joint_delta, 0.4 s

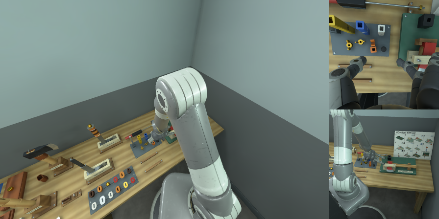R joints -41 31 -7 130 12 6 73, 447 258 119, 22 11 -97, 62 -78 5, 84, tips 0 -61 176, 30 123 159, 0 46 178, -30 120 161. Torso joints 807. Base. Camera 19 165 916, 68 7 -73, 10 -99 0

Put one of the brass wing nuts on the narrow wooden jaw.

R304529454533615367609469t500516500i500502499m500481500r500504496 B500500500
